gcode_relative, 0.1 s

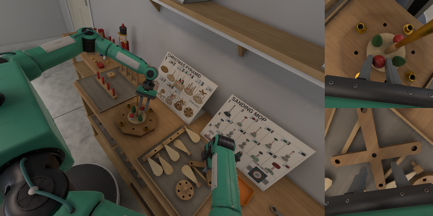R 609 -427 56, 1 0 -100, -70 -71 -1, 52. L 555 20 95, -43 -25 -87, -51 86 0, 27. Base. Camera 181 -432 773, 52 42 -74, 74 -65 14

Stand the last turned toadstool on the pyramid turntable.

T2 G91 G1 X0.1 Y0.0 Z-1.4 A0.0 B0.0 C0.0 S0.0
